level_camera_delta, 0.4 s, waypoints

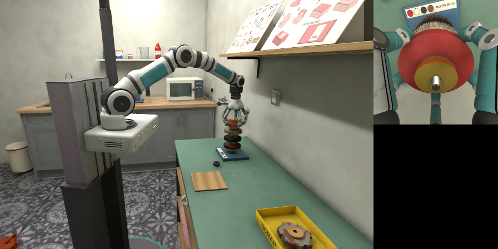R 292 369 1214, 0 100 1, 84 -1 55, 103, tips 0 -61 146, 58 -19 147, 35 48 147, -34 47 147, -56 -18 147. Base. Camera 1413, 0 30 95, 100 0 0

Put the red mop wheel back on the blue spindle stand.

R500499500500499499513t500493500i507497500m505506500r495507500l492497500 B500500500
